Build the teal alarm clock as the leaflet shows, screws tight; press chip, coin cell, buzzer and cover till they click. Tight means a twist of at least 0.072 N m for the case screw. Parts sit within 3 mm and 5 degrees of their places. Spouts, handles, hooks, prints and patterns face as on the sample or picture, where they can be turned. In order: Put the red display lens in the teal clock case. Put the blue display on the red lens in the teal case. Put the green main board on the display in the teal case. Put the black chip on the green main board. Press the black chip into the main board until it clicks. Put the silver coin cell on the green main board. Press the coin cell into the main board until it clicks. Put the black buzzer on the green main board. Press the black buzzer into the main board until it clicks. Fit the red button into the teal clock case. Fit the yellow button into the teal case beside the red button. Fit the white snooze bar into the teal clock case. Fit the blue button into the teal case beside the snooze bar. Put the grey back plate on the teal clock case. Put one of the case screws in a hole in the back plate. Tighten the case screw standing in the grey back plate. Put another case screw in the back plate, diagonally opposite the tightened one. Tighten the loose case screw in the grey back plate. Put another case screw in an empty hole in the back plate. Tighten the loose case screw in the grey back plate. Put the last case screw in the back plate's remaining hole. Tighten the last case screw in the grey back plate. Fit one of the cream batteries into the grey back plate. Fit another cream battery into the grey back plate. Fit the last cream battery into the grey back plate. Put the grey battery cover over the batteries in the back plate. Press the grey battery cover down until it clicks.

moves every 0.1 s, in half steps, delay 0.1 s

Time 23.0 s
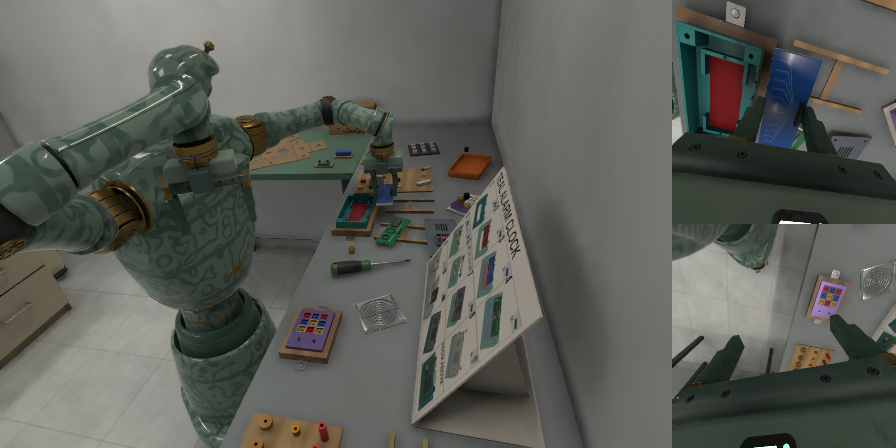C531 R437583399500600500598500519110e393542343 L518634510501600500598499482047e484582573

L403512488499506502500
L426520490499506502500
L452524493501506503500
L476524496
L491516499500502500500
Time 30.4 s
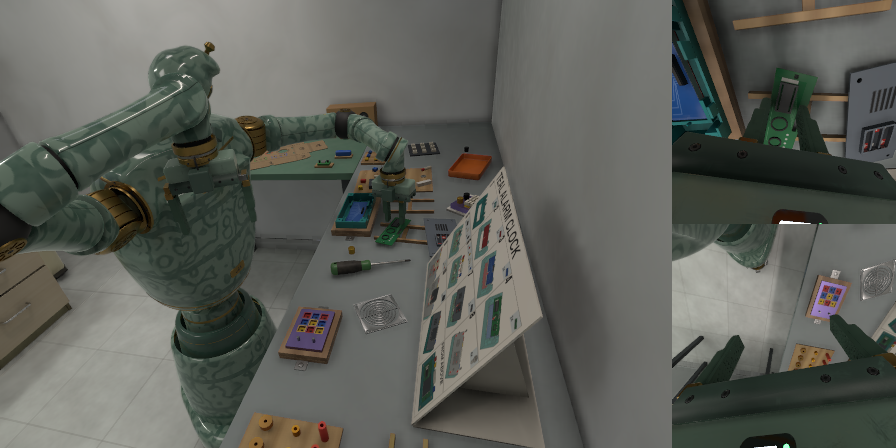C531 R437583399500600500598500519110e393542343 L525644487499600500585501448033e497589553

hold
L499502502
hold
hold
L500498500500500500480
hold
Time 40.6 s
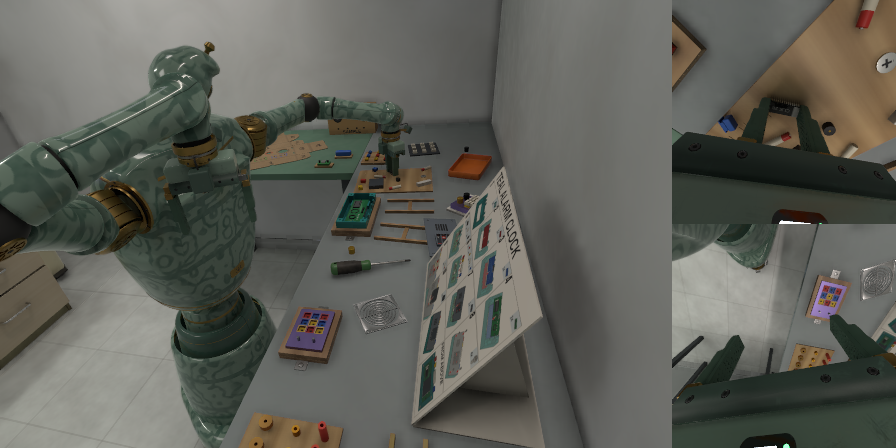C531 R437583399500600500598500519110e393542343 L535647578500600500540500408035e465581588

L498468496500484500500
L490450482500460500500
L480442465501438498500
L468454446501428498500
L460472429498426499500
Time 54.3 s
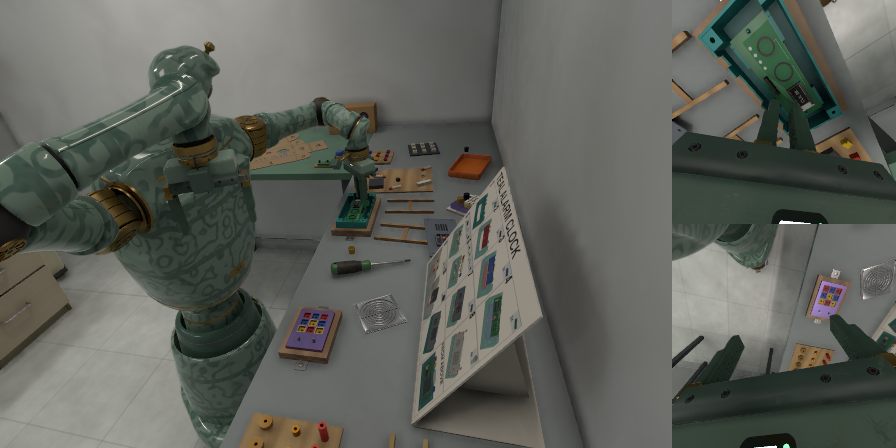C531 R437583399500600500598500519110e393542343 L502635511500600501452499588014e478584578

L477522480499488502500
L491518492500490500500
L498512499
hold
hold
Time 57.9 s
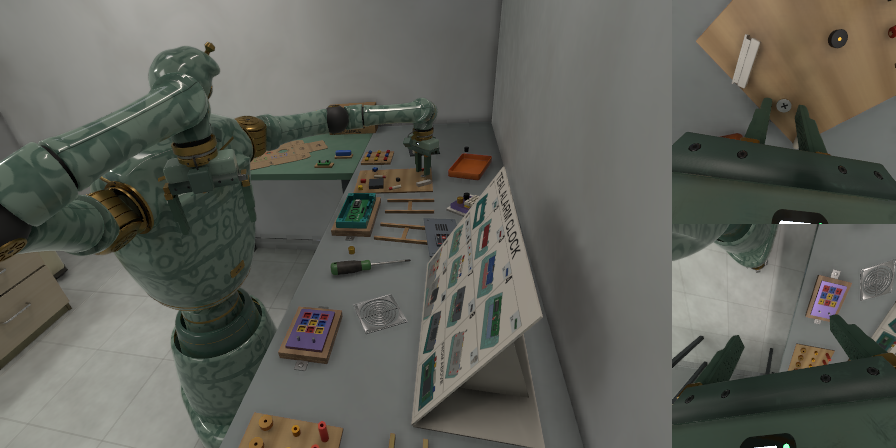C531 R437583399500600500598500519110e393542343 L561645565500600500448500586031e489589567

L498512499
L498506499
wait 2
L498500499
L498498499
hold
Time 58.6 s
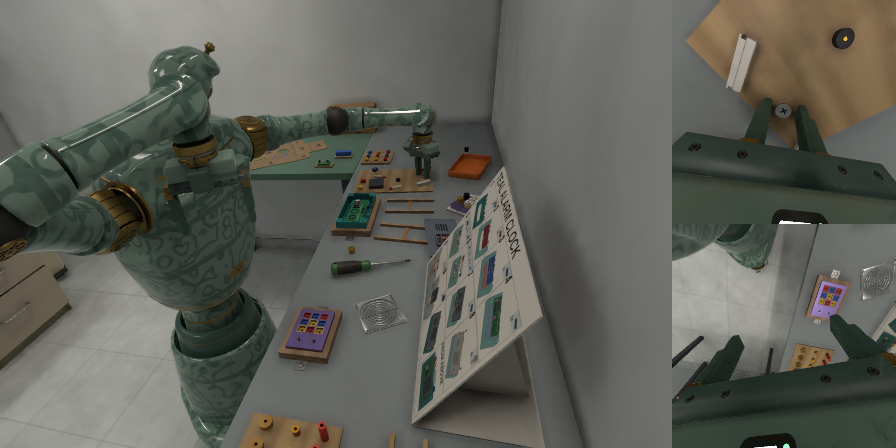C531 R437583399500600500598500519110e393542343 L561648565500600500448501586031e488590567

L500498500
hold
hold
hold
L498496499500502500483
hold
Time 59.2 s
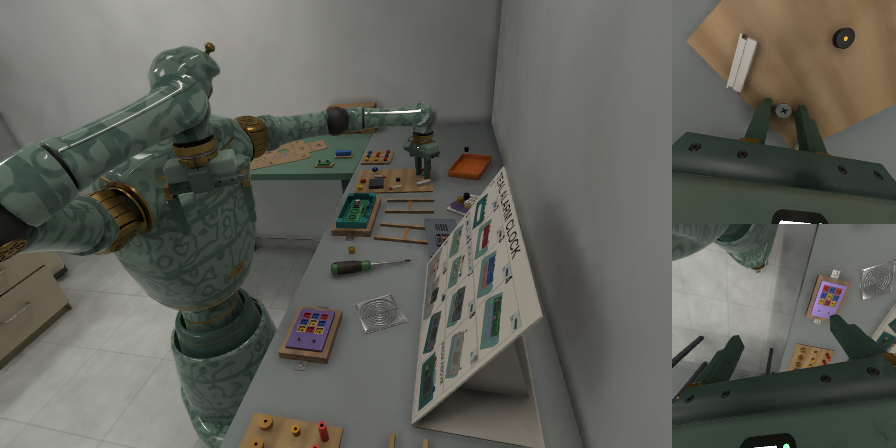C531 R437583399500600500598500519110e393542343 L561648565500600500448500586031e489590566

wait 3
L500500500500500500495
hold
hold
L499494502
L499488502
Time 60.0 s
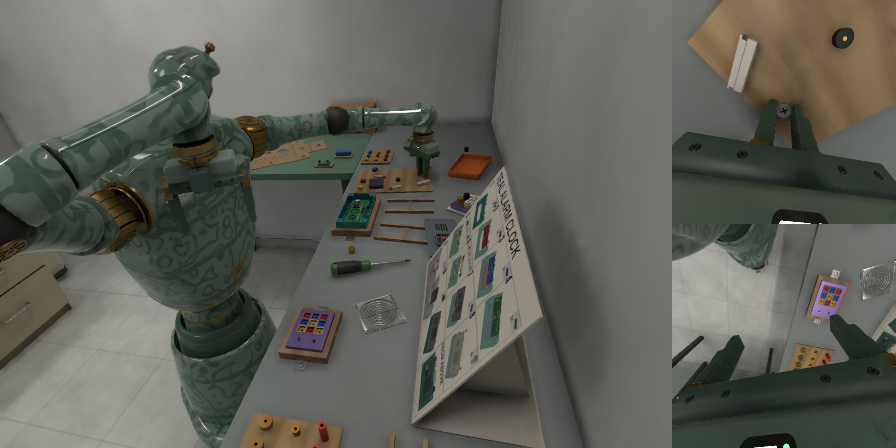C531 R437583399500600500598500519110e393542343 L561648565500600500449500586019e489590566

L498484499
L498484499
L500490500
hold
hold
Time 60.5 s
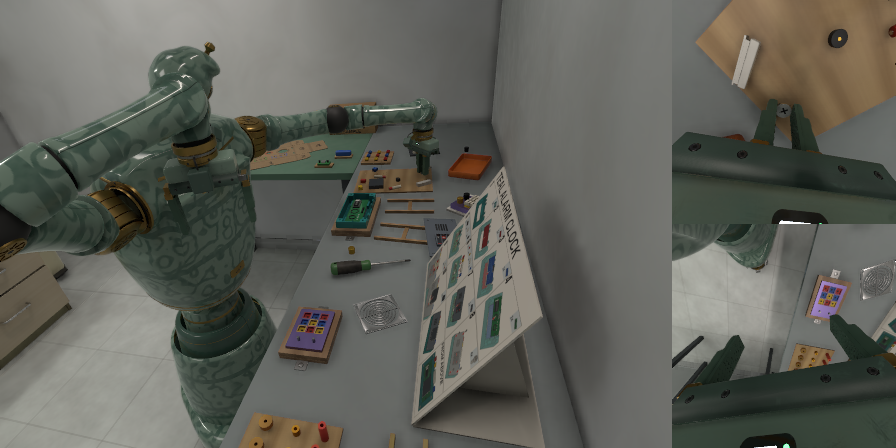C531 R437583399500600500598500519110e393542343 L561644565500600500449500586019e489589567

hold
L497482498500498500500
L490466493
L473456475500498500500
L453454455500498500500
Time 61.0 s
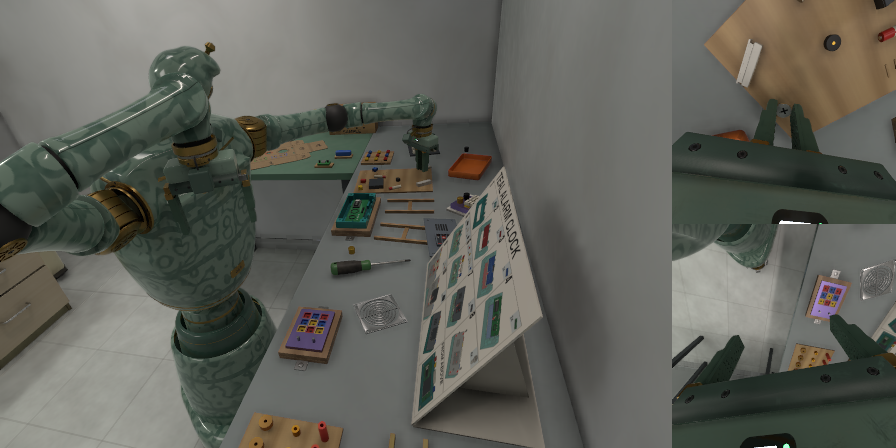C531 R437583399500600500598500519110e393542343 L560641564500600500449500586019e488587568

L435468442500498500500
L423486431
L417496425497498501500
L417498425
L416500424
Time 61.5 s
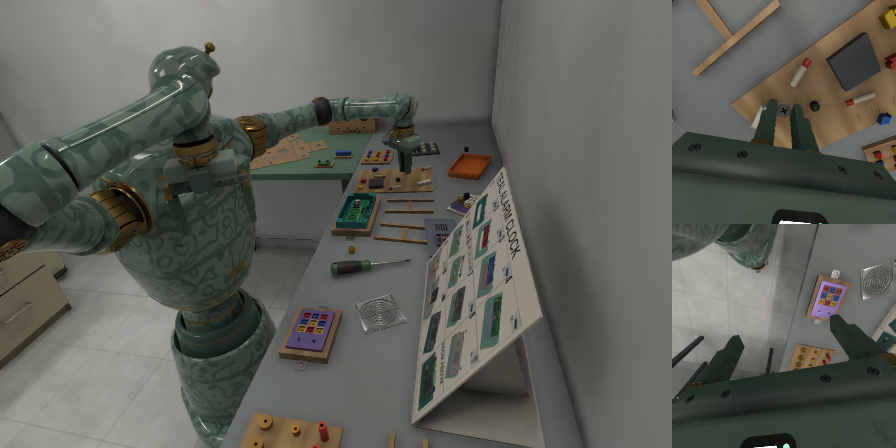C531 R437583399500600500598500519110e393542343 L540634546501600501447500585019e477584579

L418500424499498502500
L418500424
L418500424496498502500
L418498424
L417498425497498501500
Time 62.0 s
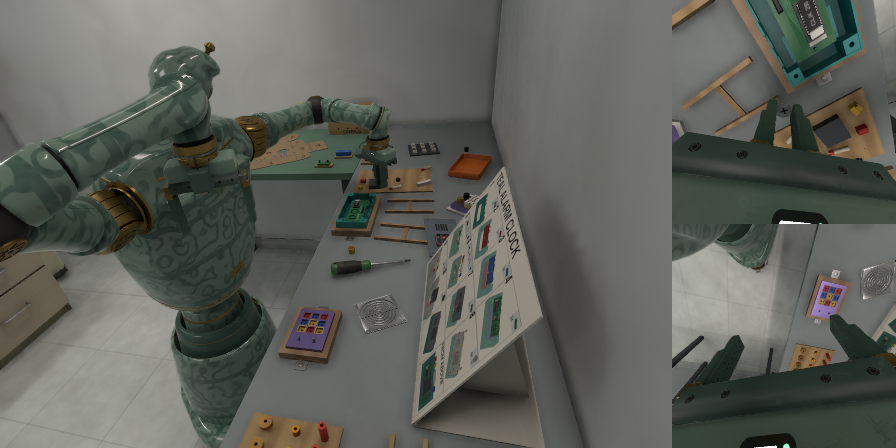C531 R437583399500600500598500519110e393542343 L518634526501600500446500584019e473583582

L417502425
L420508425499498502500e530502476
L436516440
L454522456499498502500
L473524475
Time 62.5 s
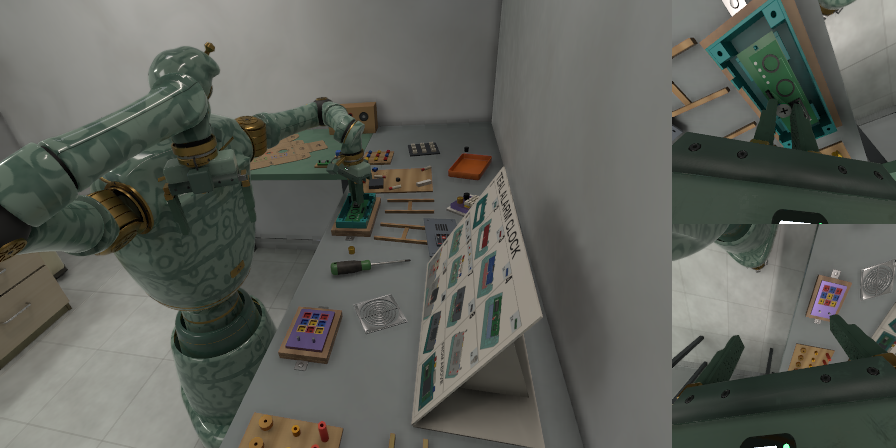C531 R437583399500600500598500519110e393542343 L498637508501600501444500583019e479584578

L488520490
L495512497
hold
hold
hold
L501502503
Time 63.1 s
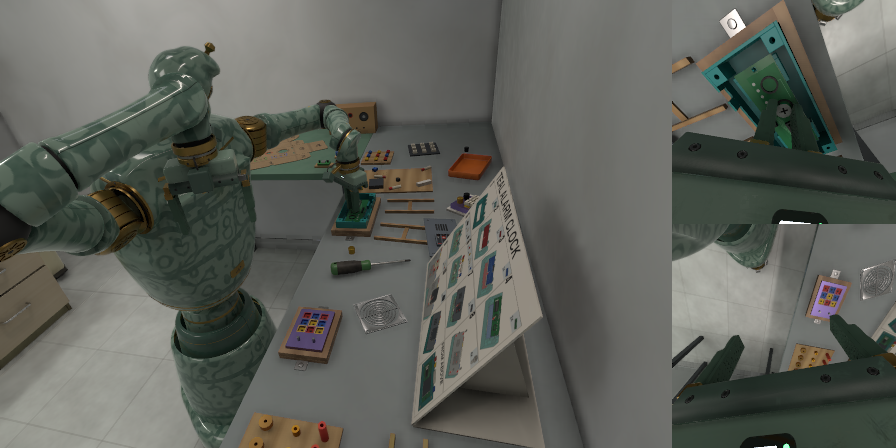C531 R437583399500600500598500519110e393542343 L496640505500600500444500583019e481586576

L500506504498500499500
L501508503
L499506502
hold
L500502500
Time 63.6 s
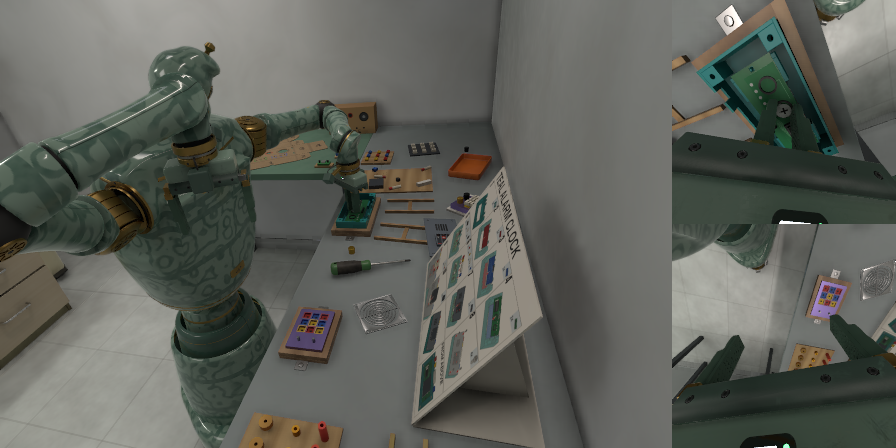C531 R437583399500600500598500519110e393542343 L496642506501600499444501583019e480586577

hold
L498500499
hold
L499500502
L500500500
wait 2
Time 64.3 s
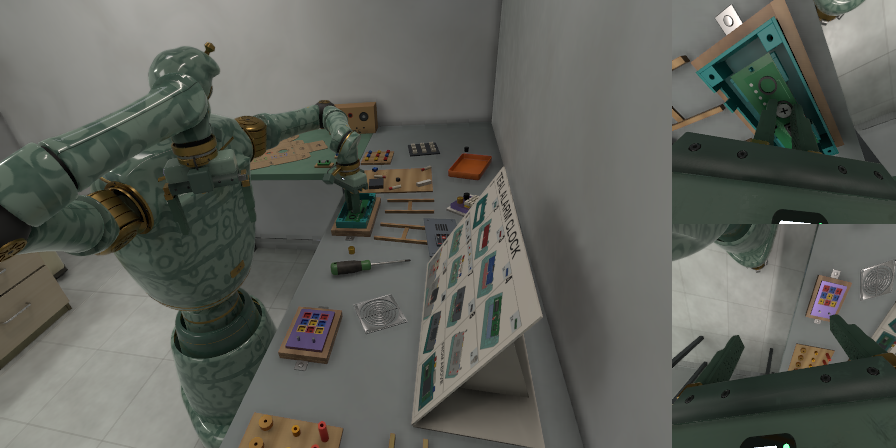C531 R437583399500600500598500519110e393542343 L496642506501600500444501583019e480586577

L500502500
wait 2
L499500502500498500510
L499498502500498500504
L500498500
hold
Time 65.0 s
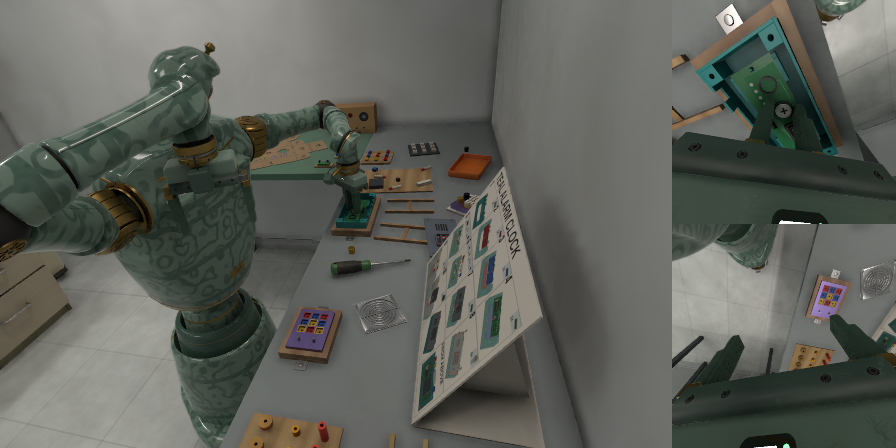C531 R437583399500600500598500519110e393542343 L496642506501600500443501582025e480586577

L498494499
L500490500
L503492502
L504496505
hold
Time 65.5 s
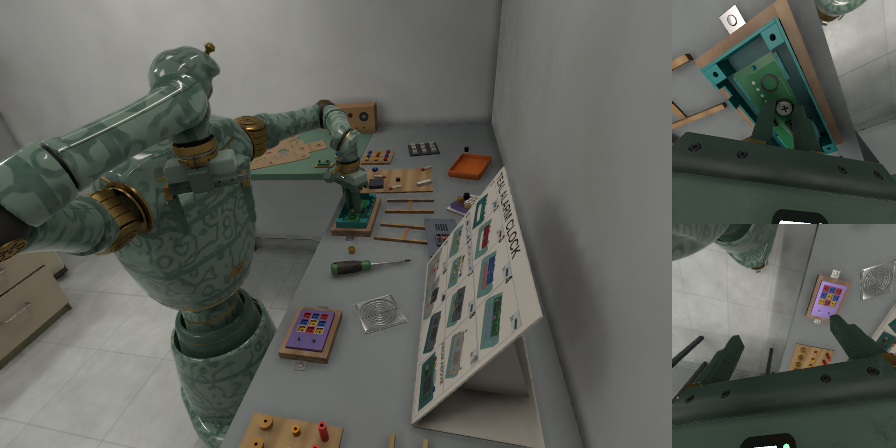C531 R437583399500600500598500519110e393542343 L497641506501600500443501582023e480586577

hold
L500500500502500501478
hold
hold
hold
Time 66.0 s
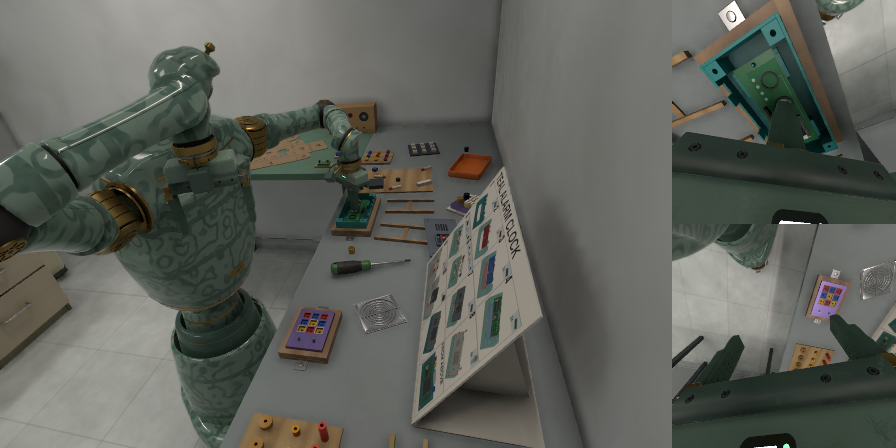C531 R437583399500600500598500519110e393542343 L497641506500600500443500582000e480586576

hold
L499502502
L499504502
L497506501
L498510499
L500512500
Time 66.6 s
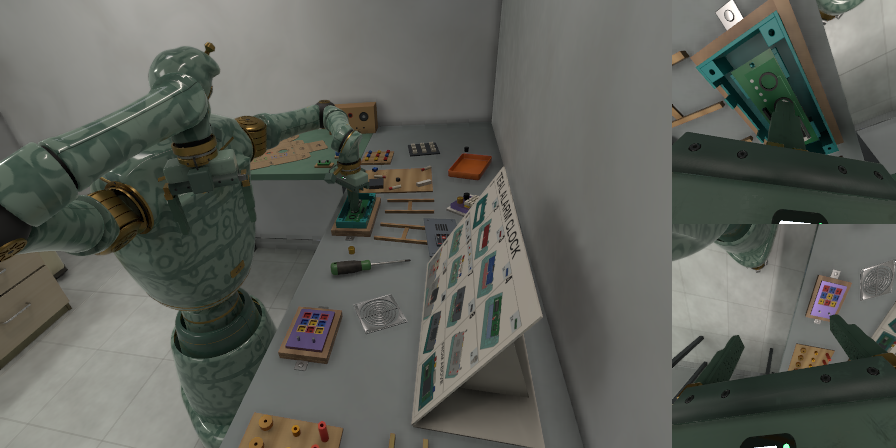C531 R437583399500600500598500519110e393542343 L497642507500600500443500582000e480586577

L500516500
L500518500
L500522500499500502500
hold
hold
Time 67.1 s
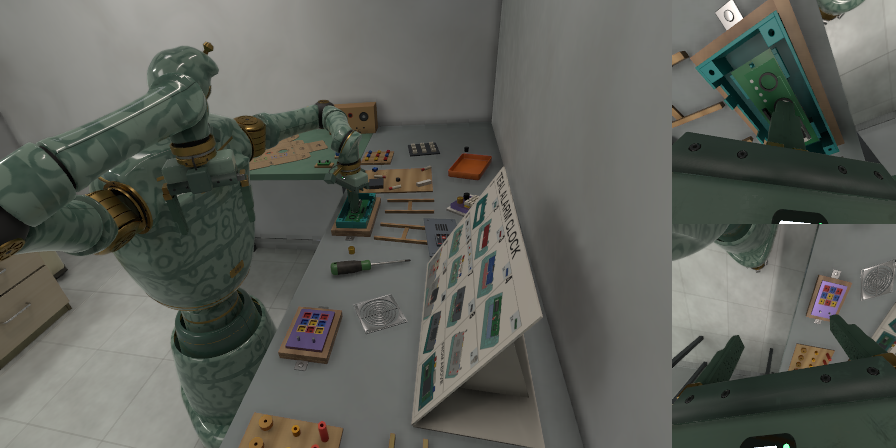C531 R436583399500600500598500519110e393542343 L497642507501600500443501582000e480586577

L500506500
L501490503
L511464516500502500500
L523444534
L541456558
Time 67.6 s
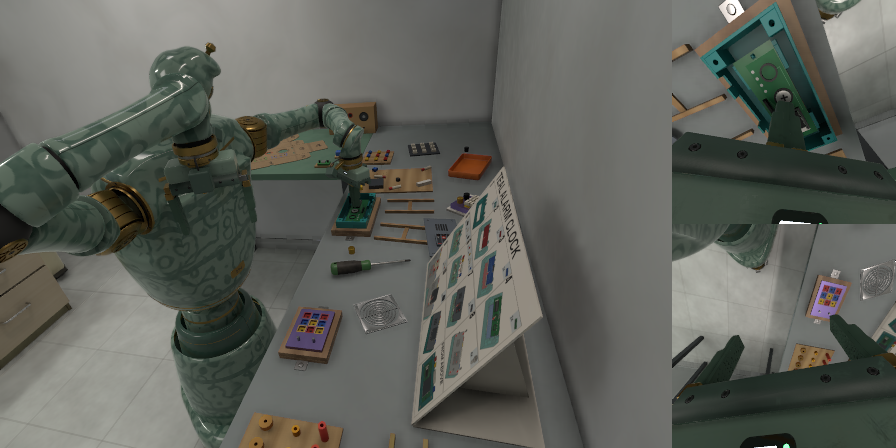C531 R437583399500600500598500519110e393543343 L499637509500600500444500583000e479585578

L557478577500502500527
L563492586
L563498586503502499500
L562500585503502499500
L564500589503502499500
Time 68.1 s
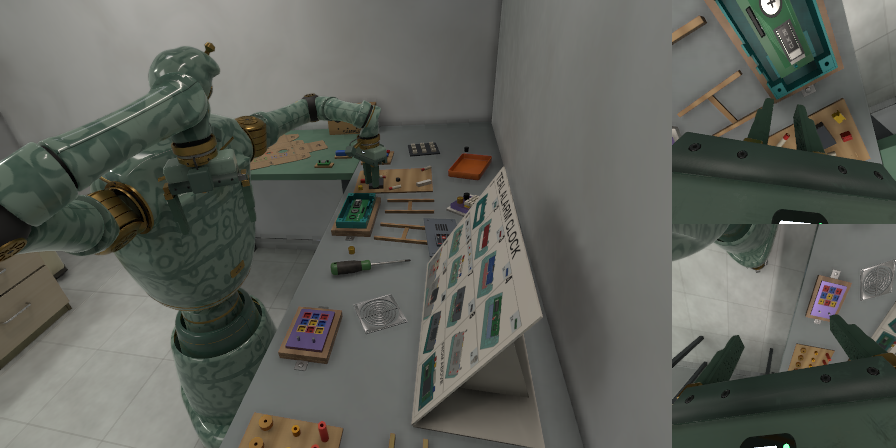C531 R437583399500600500598500519110e393542343 L514633530500600499446500584027e469581585

L564500589
L563502586501502498500
L562506585501504498500
L558512580
L545522563503502499500
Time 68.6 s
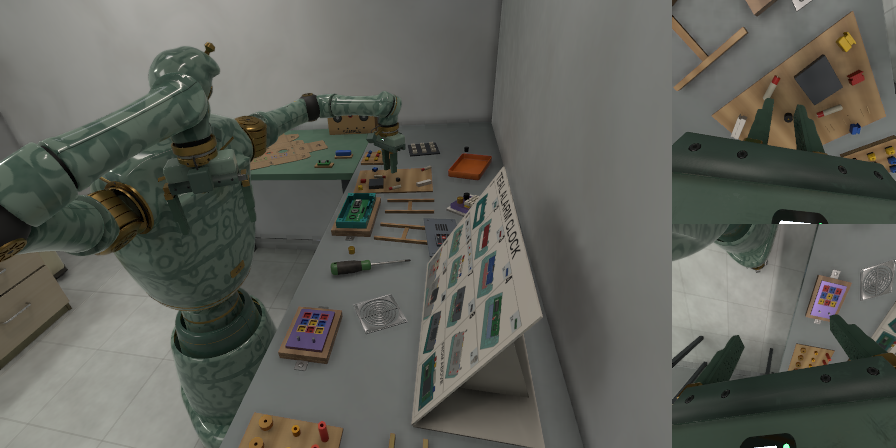C531 R437583399500600500598500519110e393542343 L532633554500600499448501585027e467581587

L531530541503502499500
L516528520
L504522505
L500512500
hold
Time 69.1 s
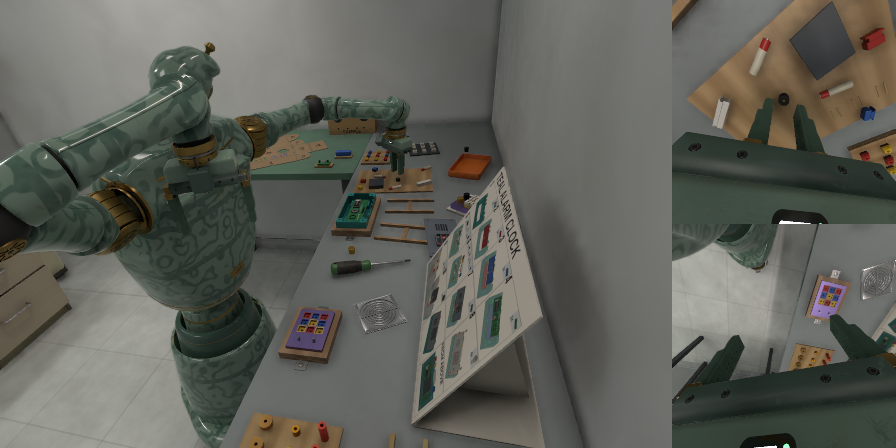C531 R437583399500600500598500519110e393542343 L538640562500600500448500586027e470583585

hold
hold
L500514500500502500500
L502528501
L499530502
L499526502
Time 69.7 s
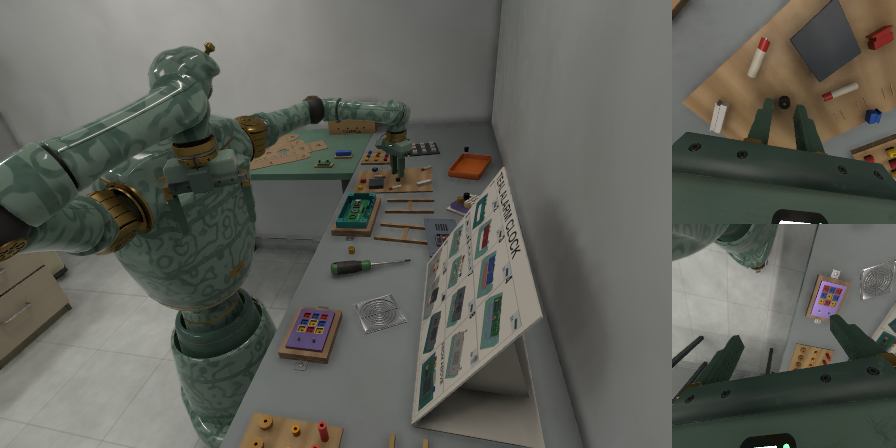C531 R437583399500600500598500519110e393542343 L538643562500600500449500586027e470583585

L497520501
L498514499
hold
L500502500
hold
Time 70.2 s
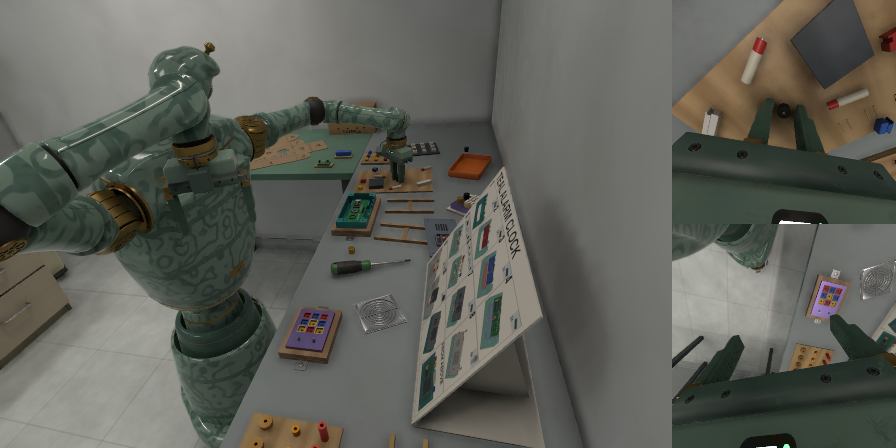C531 R437583399500600500598500519110e393542343 L538648562500600500449500586027e470584585

hold
L500498500
L500494500
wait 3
L500498500500500500483
hold
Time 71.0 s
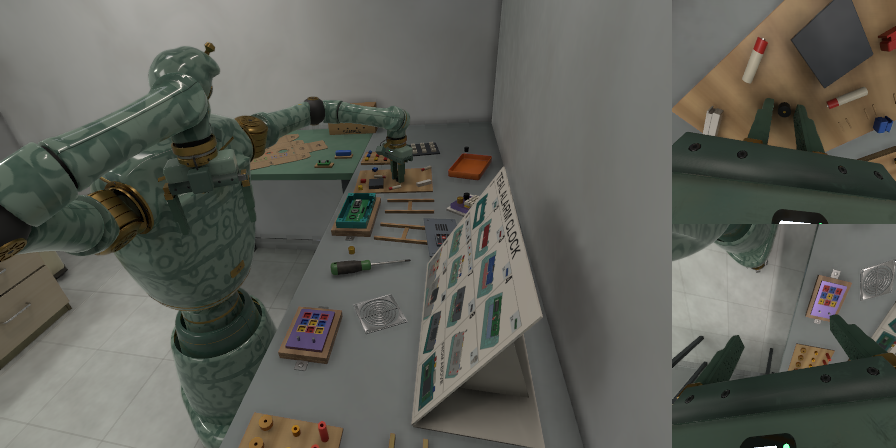C531 R437583399500600500598500519110e393542343 L538647562500600500449500586027e470584585

hold
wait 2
L500500500500500500495
L500496500
L498484499
L497468498
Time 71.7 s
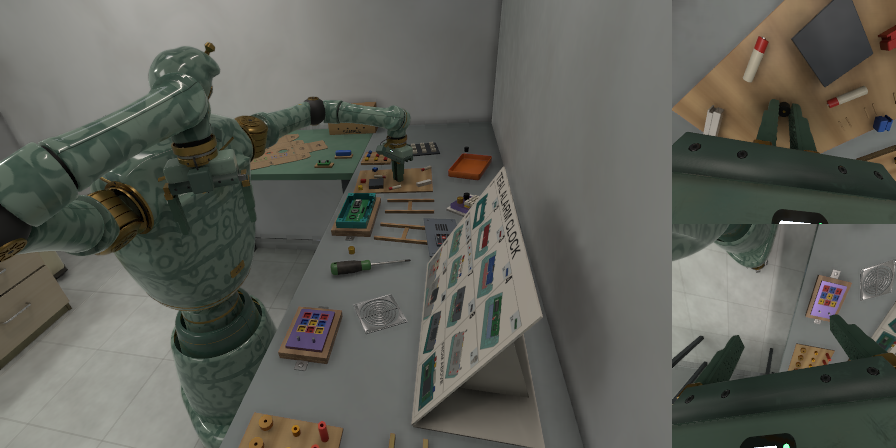C531 R437583399500600500598500519110e393542343 L538647562500600500449500586015e470584585

L488452485
L477444466500502500500
L463454443
L449472424499502502500
L443488415499504502500
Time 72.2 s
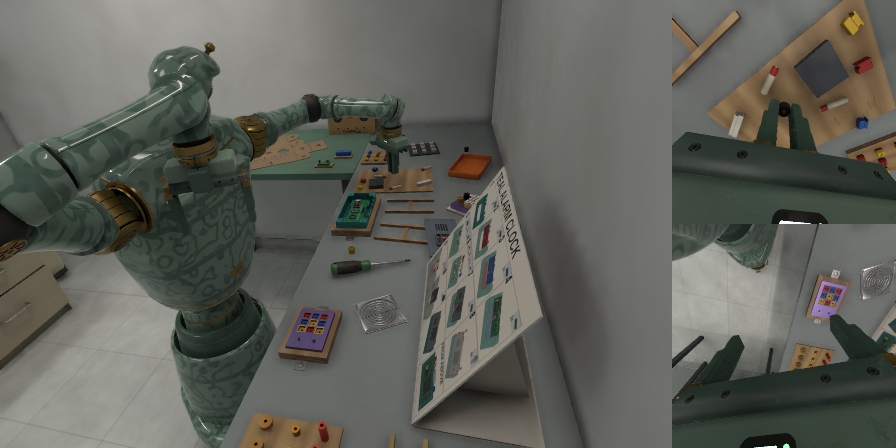C531 R437583399500600500598500519110e393542343 L532635552501600500450500587015e468582586

L443496415
L441500414497502501500
L441500414497502501500
L440500412e524502485
L440500412499504502500e530502479
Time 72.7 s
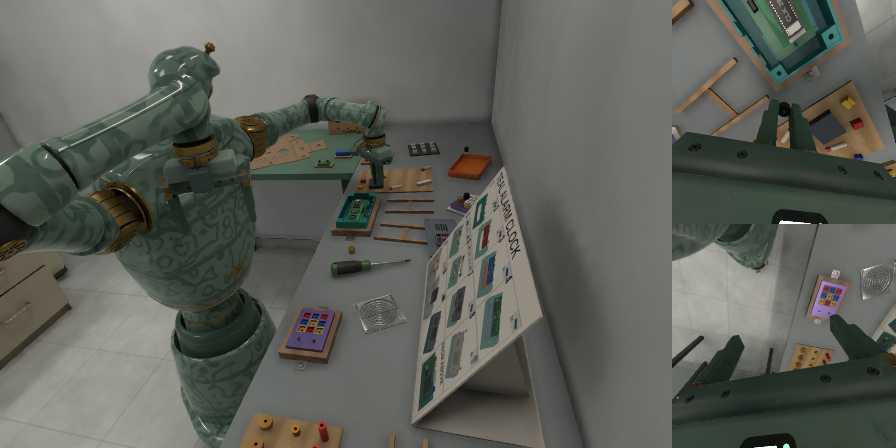C531 R437583399500600500598500519110e393542343 L516634529500600500452500588015e469582585

L440500412e537506472
L441500414499502502500e542508468
L441504414497502501500
L443508418497504501500
L456516436
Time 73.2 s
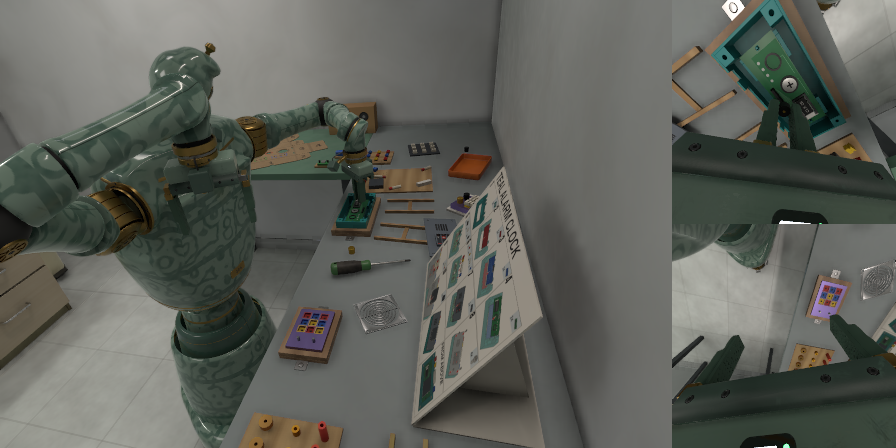C531 R437583399500600500598500519110e394543343 L502635508500600500454500589015e480584577

L469522456499502502500
L484522477499502502500
L493520493500502500500
hold
L500502500
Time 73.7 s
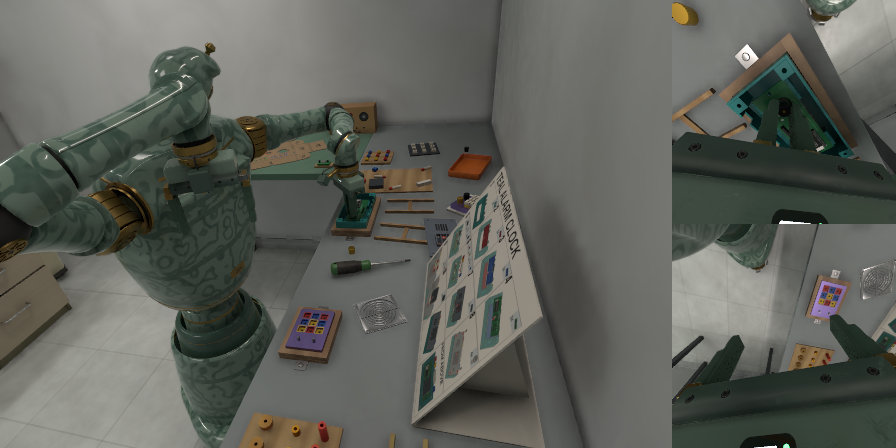C531 R437583399500600500598500519110e393543343 L494640498499600500456500590015e487587569

L500500500
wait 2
L499500502498500499500
L499502502
L499502502498500499500
L500502500
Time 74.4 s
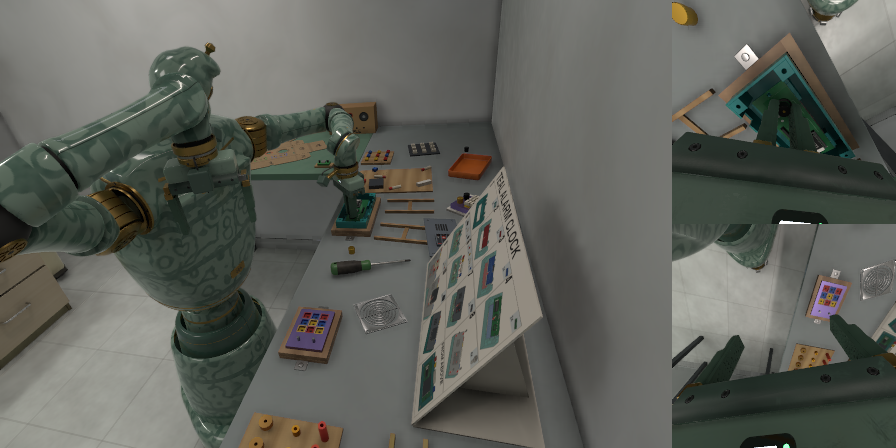C531 R437583399500600500598500519110e393543343 L494641498500600499456501590015e486587570

L500502500
hold
L497500501
L497500501
hold
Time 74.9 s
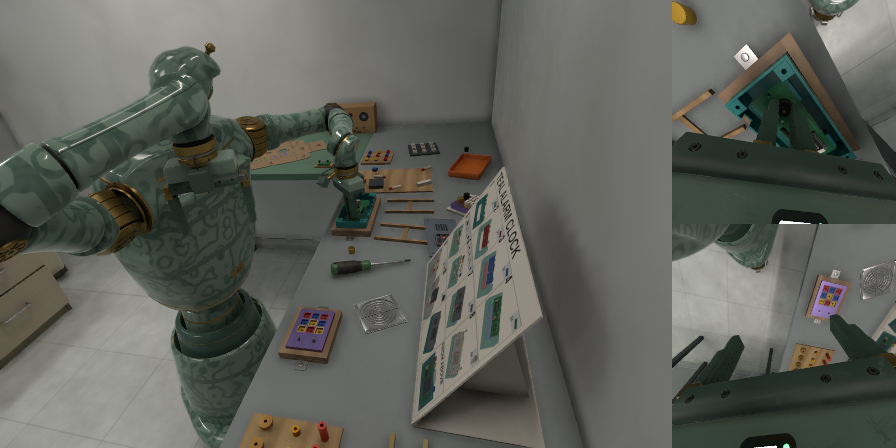C531 R437583399500600500598500519110e393543343 L494641498500600499456501590015e486588570

L502500501
hold
L499500497
hold
L497502501
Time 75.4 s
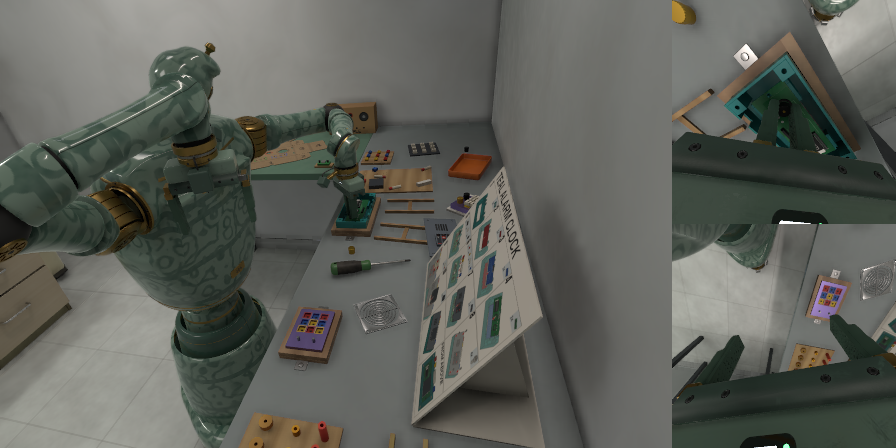C531 R437583399500600500598500519110e393543343 L495642498500600499456501590015e486588570

L499500502
hold
hold
L498500499500500500510
L498498499498500499504
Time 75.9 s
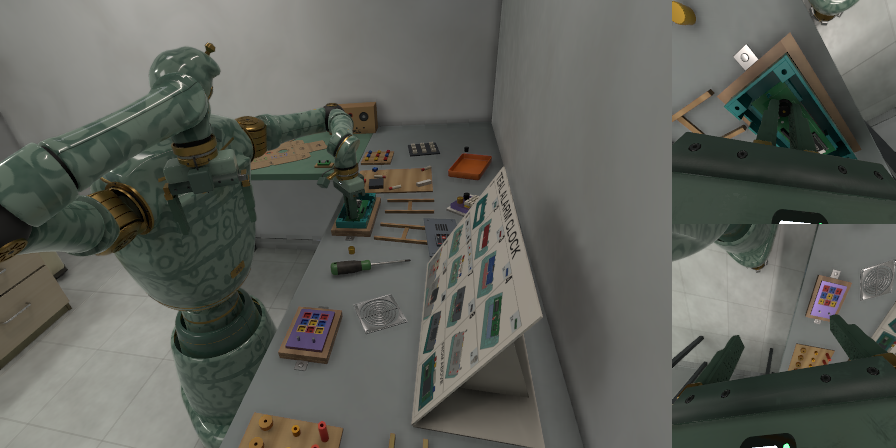C531 R437583399500600500598500519110e393543343 L495642498500600499456501590015e486588570

hold
hold
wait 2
L499494502
L499484502
L500482500502500501500
